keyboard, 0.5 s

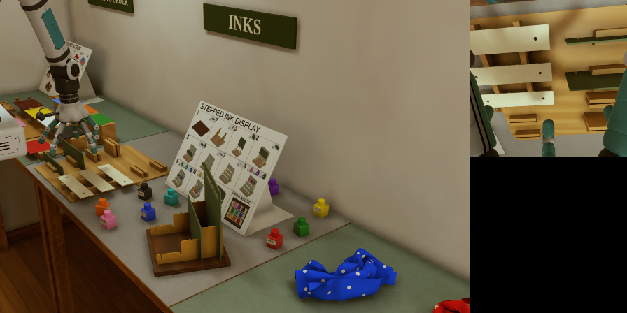R -522 628 1607, 3 100 1, 35 -2 94, 158, tips 0 -118 127, 110 -36 130, 53 73 146, -33 46 147, -86 -28 146. Base. Camera 1617, 0 38 92, 100 0 0

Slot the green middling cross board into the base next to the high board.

> a69 f15 w81 q3
